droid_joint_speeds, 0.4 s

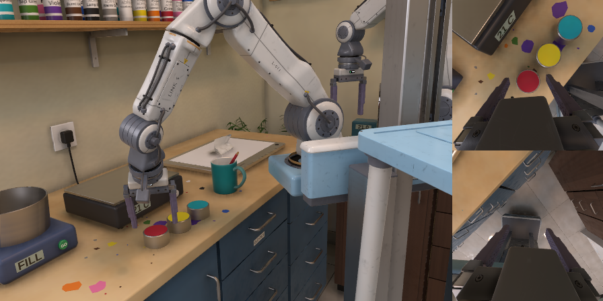R joints -24 3 122 0 55 24, 564 -59 209, 0 0 -100, 0 -100 0, 80. L joints 100 34 116 32 40 -130, 299 566 58, 36 -2 -93, -5 -100 0, 80. Torso joints 703. Camera -524 551 450, 94 -19 -28, -21 -98 -5

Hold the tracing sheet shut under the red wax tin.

[0.00, 0.00, 0.00, 0.00, 0.00, 0.00, 0.00, 0.00, 0.11, 0.00, 0.08, -0.09, -0.10, 0.00, 0.000]
